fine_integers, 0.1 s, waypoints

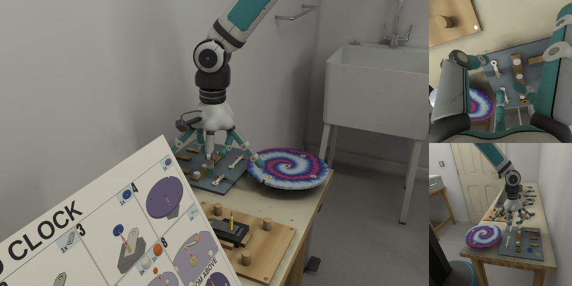R 622 169 68, -1 1 -100, 41 -91 -2, 58, tips 0 -45 146, 112 -36 130, 19 26 134, -19 27 135, -113 -36 129. Base. Camera 192 906 524, 45 -78 -43, -86 -50 1
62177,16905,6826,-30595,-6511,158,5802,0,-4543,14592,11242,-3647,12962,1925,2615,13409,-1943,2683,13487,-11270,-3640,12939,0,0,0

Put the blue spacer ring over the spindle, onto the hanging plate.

63193,15582,6623,-30670,-6199,142,4595,0,-3697,13869,11265,-3645,12951,1481,2039,13228,-1506,2120,13243,-11305,-3643,12916,1,-2,0
